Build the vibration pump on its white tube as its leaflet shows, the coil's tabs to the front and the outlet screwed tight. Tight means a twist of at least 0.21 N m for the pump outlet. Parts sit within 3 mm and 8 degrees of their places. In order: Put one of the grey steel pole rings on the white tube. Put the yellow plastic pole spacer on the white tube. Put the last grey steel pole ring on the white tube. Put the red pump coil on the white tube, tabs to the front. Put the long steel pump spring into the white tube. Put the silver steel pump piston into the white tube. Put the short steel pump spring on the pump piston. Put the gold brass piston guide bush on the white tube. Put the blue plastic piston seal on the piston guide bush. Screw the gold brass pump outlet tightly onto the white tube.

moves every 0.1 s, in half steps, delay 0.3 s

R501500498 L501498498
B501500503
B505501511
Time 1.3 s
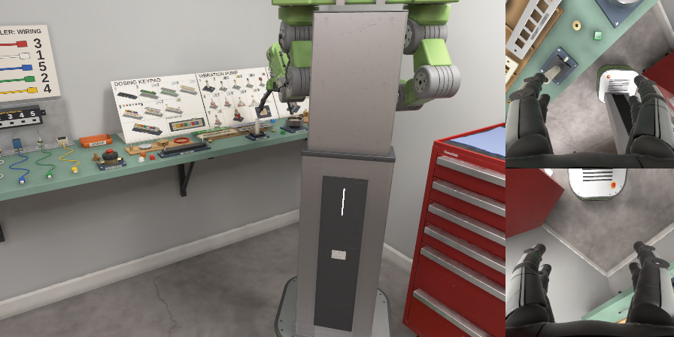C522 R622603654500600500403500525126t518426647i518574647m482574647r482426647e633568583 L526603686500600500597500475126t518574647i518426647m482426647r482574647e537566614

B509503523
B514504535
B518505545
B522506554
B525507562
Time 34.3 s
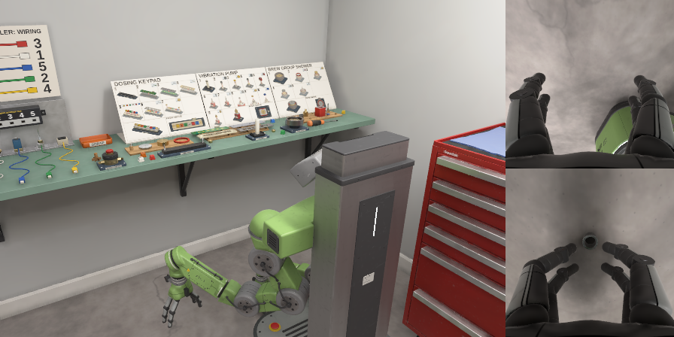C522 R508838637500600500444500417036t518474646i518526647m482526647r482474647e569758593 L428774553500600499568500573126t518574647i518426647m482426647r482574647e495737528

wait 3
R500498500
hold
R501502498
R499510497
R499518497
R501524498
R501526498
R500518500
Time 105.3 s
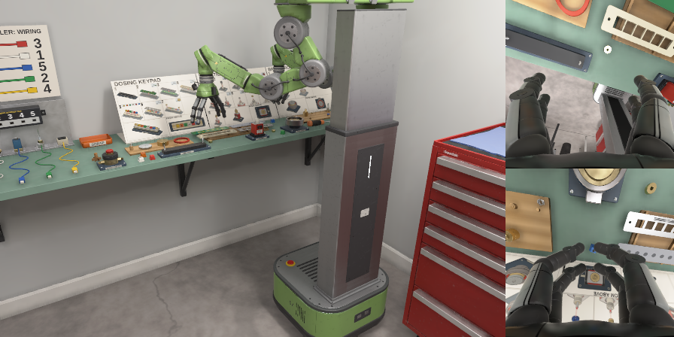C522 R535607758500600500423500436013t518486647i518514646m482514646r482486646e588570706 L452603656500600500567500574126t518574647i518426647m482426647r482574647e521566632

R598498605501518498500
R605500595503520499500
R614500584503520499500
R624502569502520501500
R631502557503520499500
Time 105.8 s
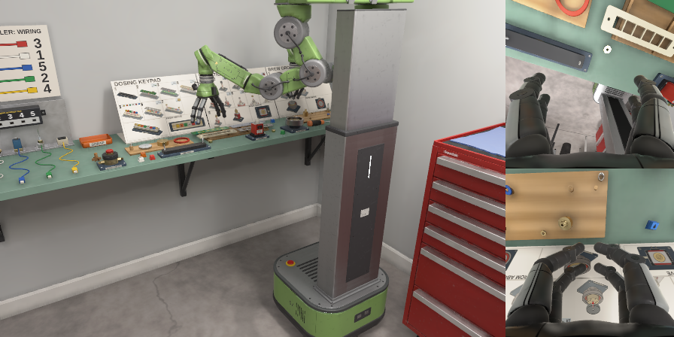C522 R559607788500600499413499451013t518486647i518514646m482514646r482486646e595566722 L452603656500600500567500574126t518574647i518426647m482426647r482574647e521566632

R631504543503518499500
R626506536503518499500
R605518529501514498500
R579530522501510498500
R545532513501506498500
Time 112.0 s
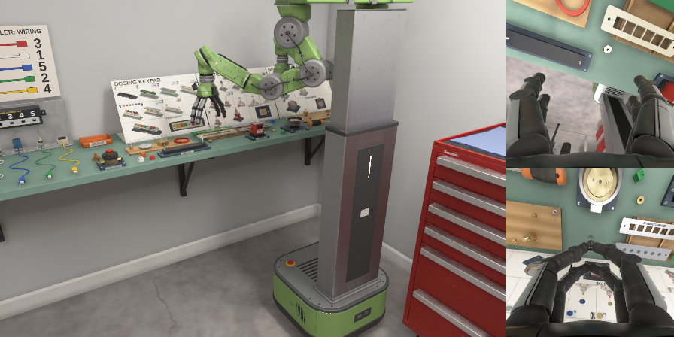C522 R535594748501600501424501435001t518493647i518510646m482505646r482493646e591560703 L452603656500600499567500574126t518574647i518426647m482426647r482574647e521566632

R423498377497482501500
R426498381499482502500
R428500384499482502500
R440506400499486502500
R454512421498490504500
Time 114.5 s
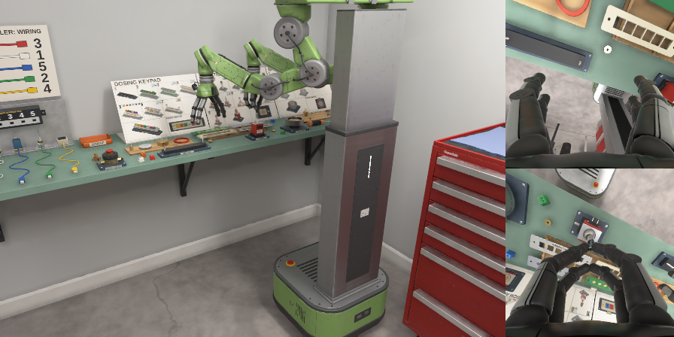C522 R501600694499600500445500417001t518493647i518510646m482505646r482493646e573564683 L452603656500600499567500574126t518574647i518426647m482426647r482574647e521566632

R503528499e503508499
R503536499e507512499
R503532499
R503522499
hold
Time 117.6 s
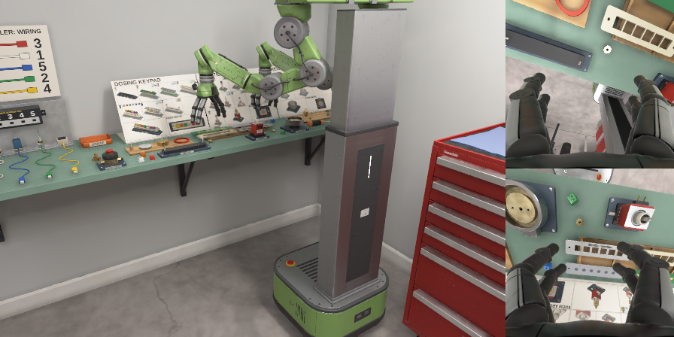C522 R515604718499600500421500438083t518448647i518547647m482543645r482454646e583568691 L452603656500600499567500574126t518574647i518426647m482426647r482574647e521566632

R552502571501530498500t500509491i500490492m500490497r500511495
R553504570501530498500t500509488i500490498m500489500r500510499
R557508567500532500500t500511490i500489500m500495500r500511500
R559510564502532501500t500509493i500495500m500495500r500505500
R564514557503532499500t500508497i500494500m500496500r500505500
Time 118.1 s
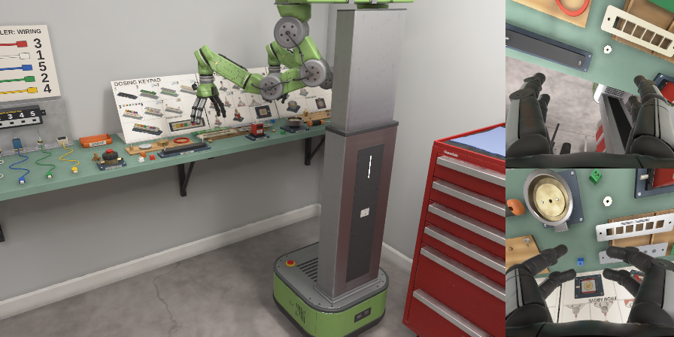C522 R528605739500600500407500463050t518462639i518529631m482525631r482473631e588569698 L452603656500600500567500574126t518574647i518426647m482426647r482574647e521566632

R570518551501532498500t500507499
R573524542500532500500t500506500
R575532529500530500500t500505500
R577538517501528498500t500505500
R576542507501526498500t500501499i500497499m500497499r500502499
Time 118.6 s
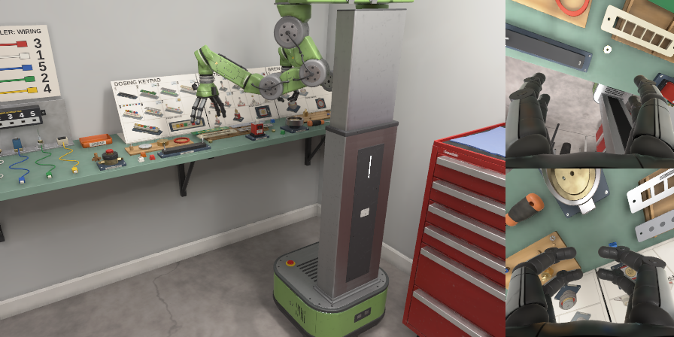C522 R545609755499600500400499493026t518476631i518519631m482518631r482482631e595572703 L452603656500600500567500574126t518574647i518426647m482426647r482574647e521566632

R569548503501524498500t500504497i500492496m500492496r500508496
R560556503501520498500t500501500i500500499m500501500r500499500
R542552502500514500500t500501501i500502501m500503501r500498501
R522542501
R507526499r500498501
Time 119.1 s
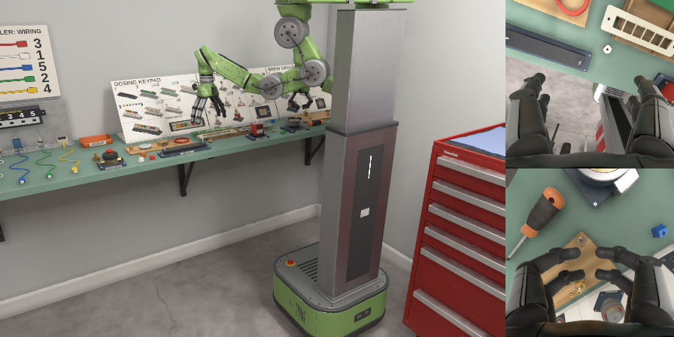C522 R564620759500600500402500518015t518482629i518514629m482513629r482487629e605582699 L452603656500600500567500574126t518574647i518426647m482426647r482574647e521566632

hold
R501500498
hold
hold
hold
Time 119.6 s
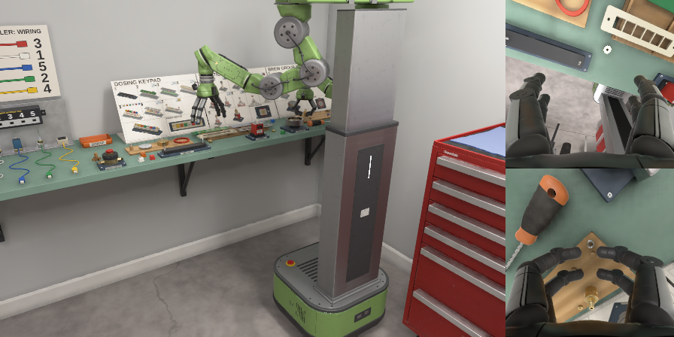C522 R568629759500600500402500522019t518482631i518517631m482517631r482483631e609588697 L452603656500600499567500574126t518574647i518426647m482426647r482574647e521566632

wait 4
R501506498
R498512499
R498518499
R500522500
R503518499
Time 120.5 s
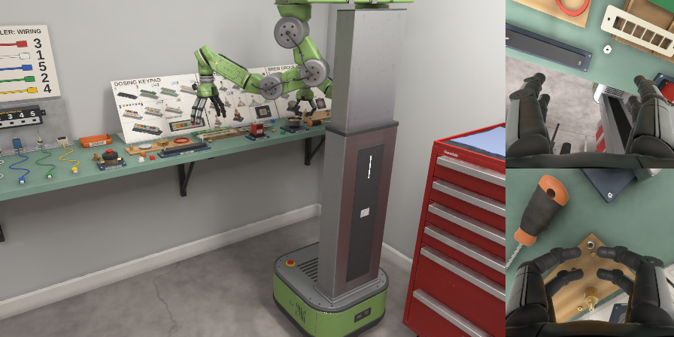C522 R568630759500600500402500522019t518482631i518517631m482517631r482483631e609588697 L452603656500600499567500574126t518574647i518426647m482426647r482574647e521566632

R503510499t500504500i500497500m500497500r500503500
Rt500506500i500495500m500495500r500505500
R501500498i500495500m500495500r500505500
Rt500504500i500495500m500495500r500505500
Rt500499499i500499499m500499499r500501499
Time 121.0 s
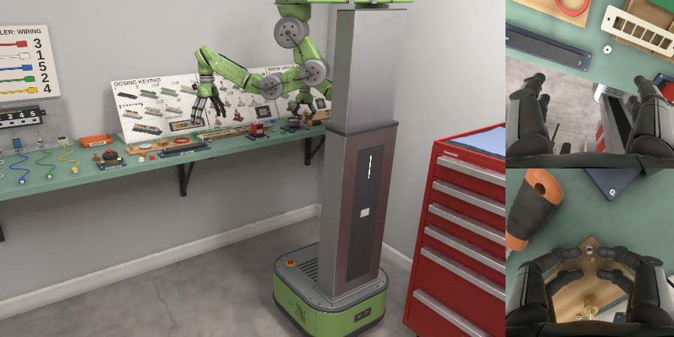C522 R568634759500600500402500522016t518484631i518516631m482516631r482484631e609590696 L452603656500600499567500574126t518574647i518426647m482426647r482574647e521566632

Rt500500499i500497498m500497498r500503498
R503498499
R503488499t500502500i500497499m500497499r500503499
R501474498
R501448498t500502499
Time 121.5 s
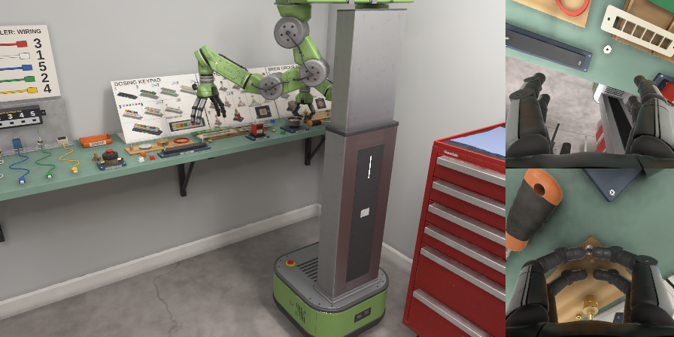C522 R568634759500600500402500522007t518487630i518511630m482511630r482489630e609590696 L452603656500600499567500574126t518574647i518426647m482426647r482574647e521566632

R499422497t500502499i500497499m500499500r500501500
R486404492500494500500
R466398484500486500500t500502499i500496499
R435416469500472500500m500499500r500501500
R410444456498462499500
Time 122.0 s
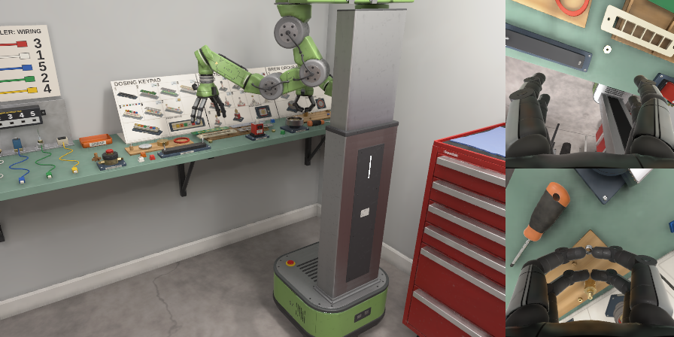C522 R567621759499600501402499522007t518488630i518511630m482508629r482492629e608585698 L452603656500600499567500574126t518574647i518426647m482426647r482574647e521566632

R401470440498456499500
R402482429500452500500
R408490418500452500500
R414492411499454502500
R420496405499454502500
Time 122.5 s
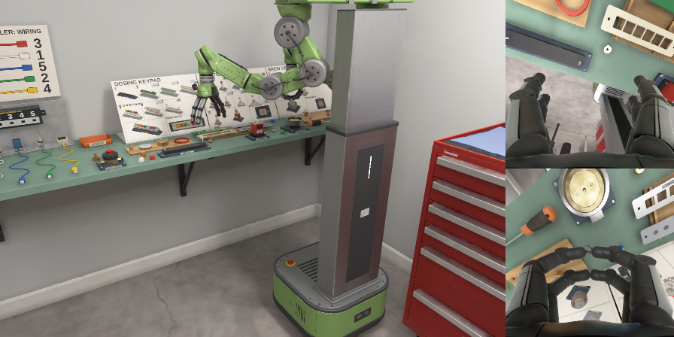C522 R544604745501600501401501485006t518488631i518510631m482508629r482492629e598569698 L452603656500600499567500574126t518574647i518426647m482426647r482574647e521566632

R422496404499454502500
R425498403499456502500
R425498403499456502500
R425500403499456502500
R429502405499458502500
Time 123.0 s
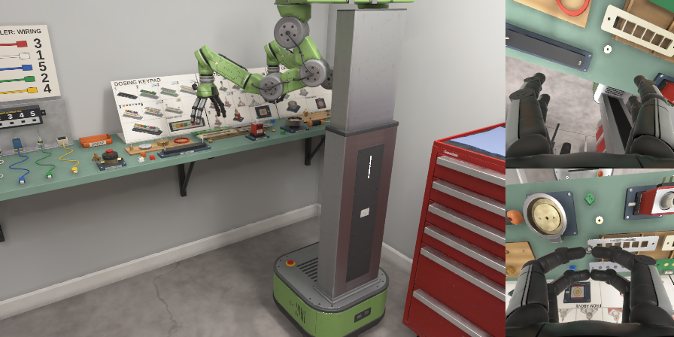C522 R521603720501600501416501445006t518488631i518510631m482508629r482492629e587568691 L452603656500600499567500574126t518574647i518426647m482426647r482574647e521566632

R440506418498462504500
R451514435498470504500
R472520460499482502500
R489522483499492502500
R500514496
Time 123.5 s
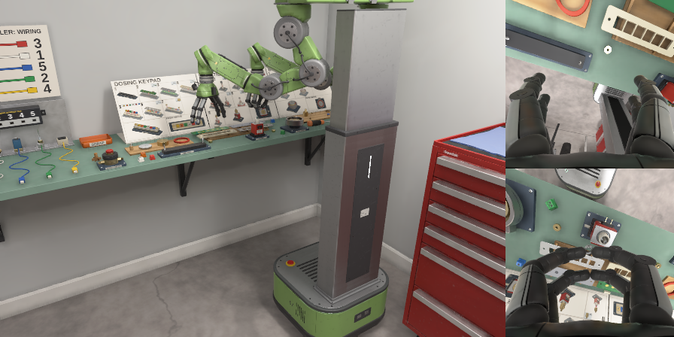C522 R503605696501600501441501419006t518488631i518510631m482508629r482492629e575567684 L452603656500600499567500574126t518574647i518426647m482426647r482574647e521566632

R503504499
hold
hold
R501510498
R501520498
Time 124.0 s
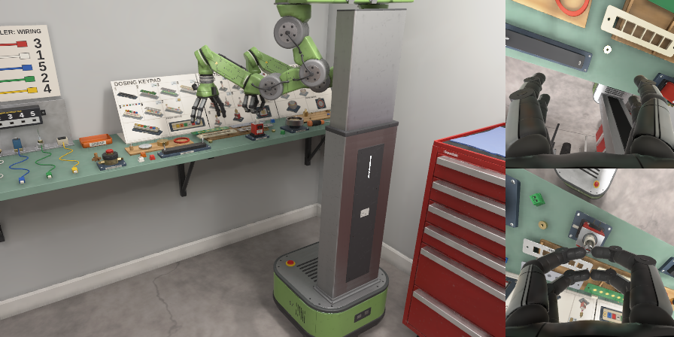C522 R501608694500600500444500417006t518488631i518510631m482508629r482492629e574569683 L452603656500600499567500574126t518574647i518426647m482426647r482574647e521566632

R501520498
R503516499
R503514499
R503512499t500502499i500497498
Rt500501500i500499499
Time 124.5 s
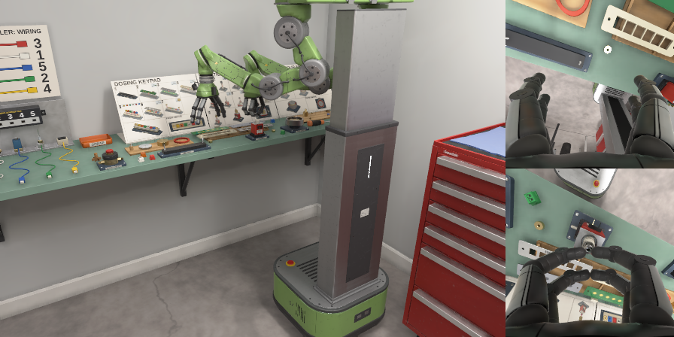C522 R500612694500600500444500417006t518488631i518510631m482508629r482492629e574571683 L452603656500600499567500574126t518574647i518426647m482426647r482574647e521566632

R503500499t500499500i500501500m500501500r500499500
Rt500498500i500502500m500502500r500498500
Rt500497500i500503500m500503500r500497500
Rt500497500i500505500m500506501r500494501
Rr500494501
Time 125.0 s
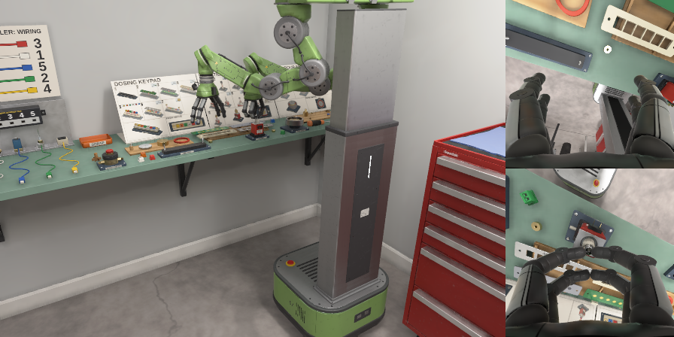C522 R500614694500600500444500417007t518488631i518511631m482508629r482492629e574573683 L452603656500600499567500574126t518574647i518426647m482426647r482574647e521566632

Rm500504501
Ri500501500m500503501
Rr500499501
hold
hold
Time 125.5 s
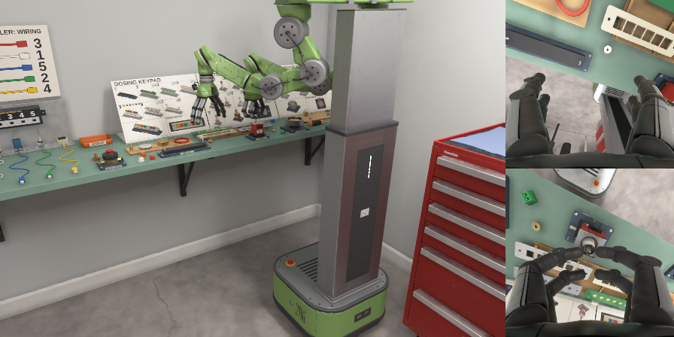C522 R500614694500600500444500417016t518484631i518516631m482515630r482485630e574573683 L452603656500600499567500574126t518574647i518426647m482426647r482574647e521566632

R505480503500498500500
R512462511500494500500t500498500i500502500m500502500r500498500
R534468546500478500500
R558484581500462500500t500499500
R576494604500452500500
R583498615500446500500
R586500619501442498500
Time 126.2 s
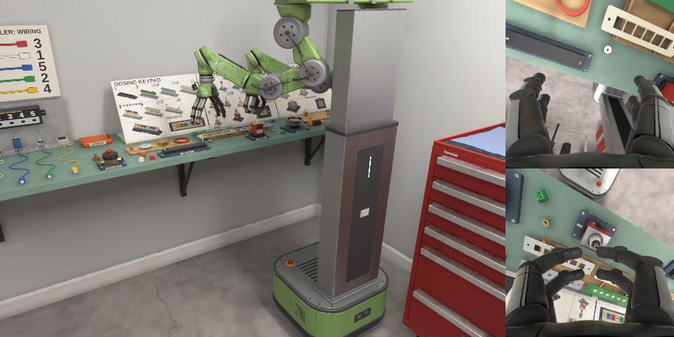C522 R505608701500600500454500411019t518482631i518517631m482517631r482483631e579570687 L452603656500600500567500574126t518574647i518426647m482426647r482574647e521566632

R583500620501442498500
R584500618501444498500
R584502618503444499500
R587504617503442499500
R590506616503442499500
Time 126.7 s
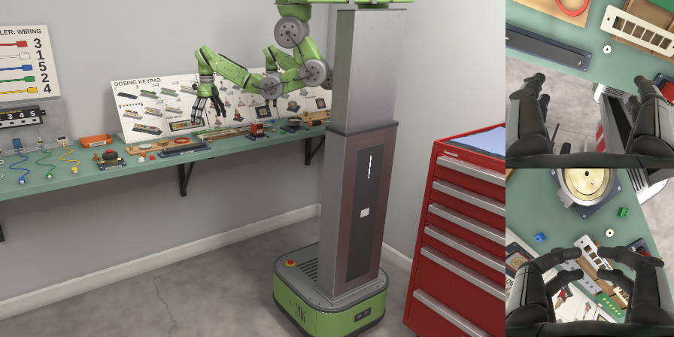C522 R524608729499600499499499400019t518483631i518518631m482517631r482483631e590568694 L452603656500600500567500574126t518574647i518426647m482426647r482574647e521566632

R593510614503442499500
R595514610503442499500
R600522606503442499500
R603530599503442499500e526482544 Le499502502
R604540585503444499500e529492538
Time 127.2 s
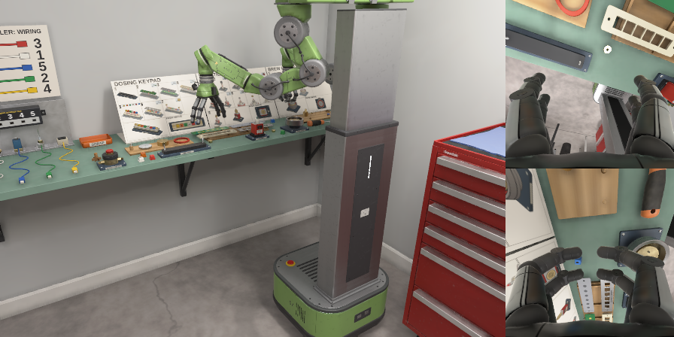C522 R547610761499600499550500413019t518483631i518518631m482517631r482483631e597564705 L452603656500600500567500574126t518574647i518426647m482426647r482574647e521566632

R599548574503448499500e529506534
R582556555503458499500e524512527
R559556538503470499500
R534548521503482499500
R515534510
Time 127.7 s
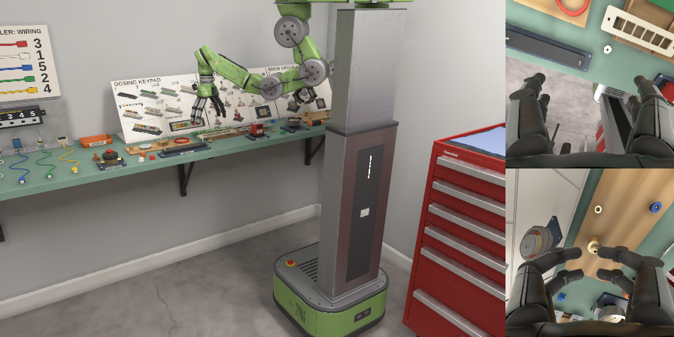C522 R576621788500600499588500453019t518483631i518518631m482517631r482483631e606562717 L452603656500600499567500574126t518574647i518426647m482426647r482574647e521566632

R504518502502498501500
hold
hold
hold
hold
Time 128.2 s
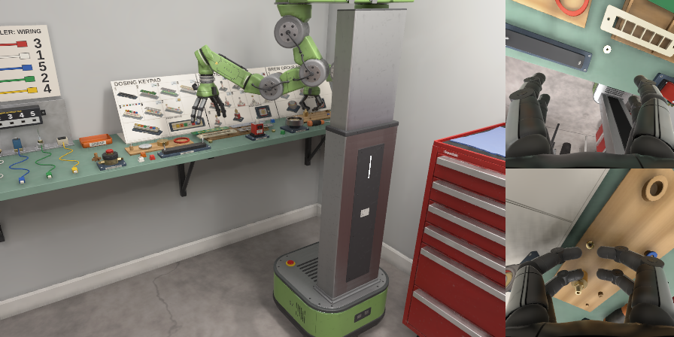C522 R582630792500600500593500464019t518483631i518518631m482517631r482483631e607565719 L452603656500600499567500574126t518574647i518426647m482426647r482574647e521566632

hold
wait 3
R504506497
R505514496
R504520497
R503520499
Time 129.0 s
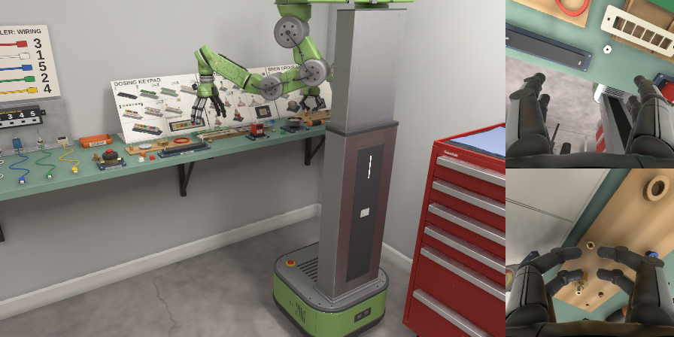C522 R582630792500600500593500464019t518483631i518518631m482517631r482483631e607565719 L452603656500600499567500574126t518574647i518426647m482426647r482574647e520566632

R501518498
R501510498t500504500i500497500m500497500r500503500
R501504498t500506500i500495500m500495500r500505500
Ri500495500r500505500
Rt500504500i500495500m500495500r500505500
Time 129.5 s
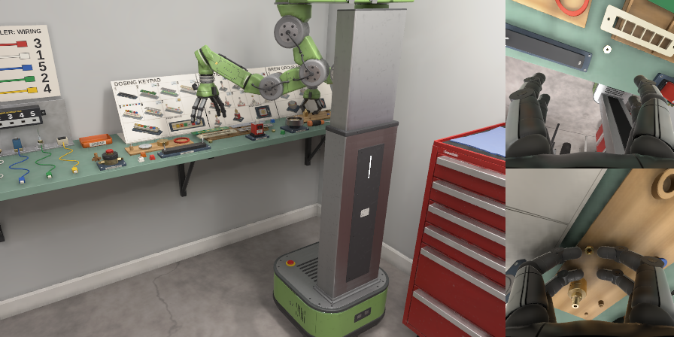C522 R582636792500600500593500464018t518483631i518517631m482517631r482483631e607567719 L452603656500600499567500574126t518574647i518426647m482426647r482574647e520566632

Rt500498500i500499500m500499500r500501500
Rt500500498i500496498m500497498r500503498
Rt500501497i500495496m500497497r500504497
R501490498t500502498i500495497
R501474498t500503499m500497499r500503499
R503446499i500496499
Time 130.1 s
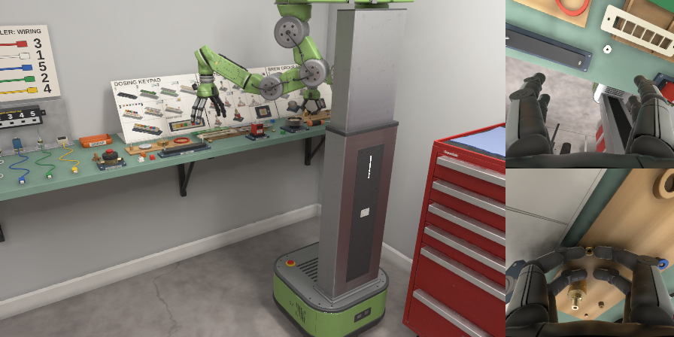C522 R583636792500600500593500464010t518487630i518513631m482512630r482489630e608567719 L452603656500600499567500574126t518574647i518426647m482426647r482574647e520566632

R499422497
R482404495500508500500t500504499i500495499m500498500r500502500
R457398495500518500500i500495498
R417416494498532499500
R382444487498544499500
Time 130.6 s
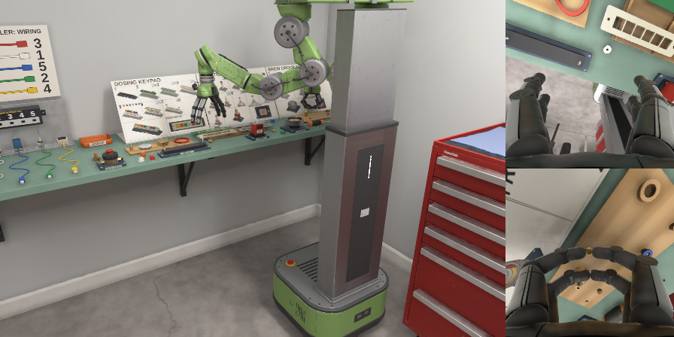C522 R582625792499600500593501464007t518488630i518511630m482508628r482493628e608563718 L452603656500600499567500574126t518574647i518426647m482426647r482574647e520566632

R369468468498554499500
R375480446500558500500
R389488420501558503500
R402490399501558503500
R416492386499558502500
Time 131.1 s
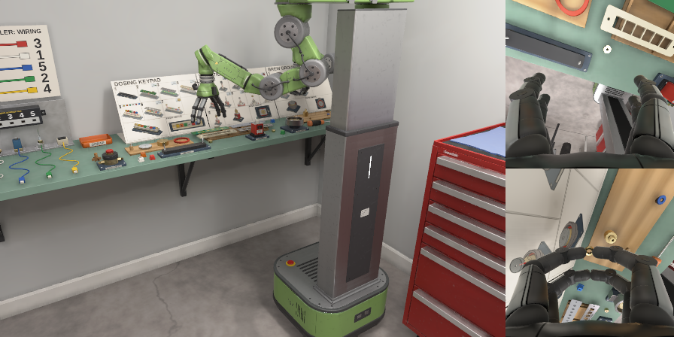C522 R558607788500600500576500435007t518488630i518511631m482507628r482493629e596555722 L452603656500600499567500574126t518574647i518426647m482426647r482574647e520566632

R424494380499556502500
R430498376499554502500
R436500375497552501500
R441500373497550501500
R443500369497550501500e481512451
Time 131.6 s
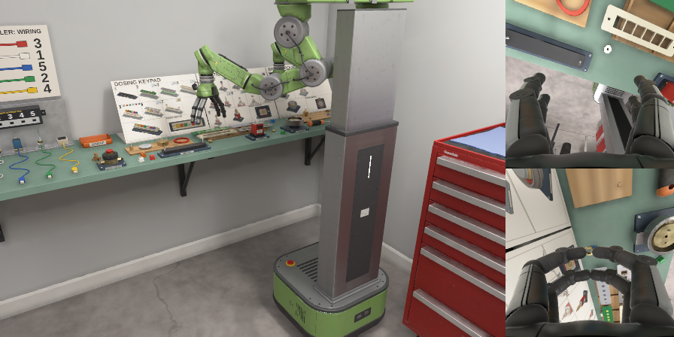C522 R532604761500600501531501405007t518488630i518511631m482507628r482493629e587560709 L452603656500600499567500574126t518574647i518426647m482426647r482574647e521566632

R443500369497550501500e480504453
R445500370497550501500e477500454
R447500374497548501500e474498456
R450500382499544502500e470498459
R457506399499538502500
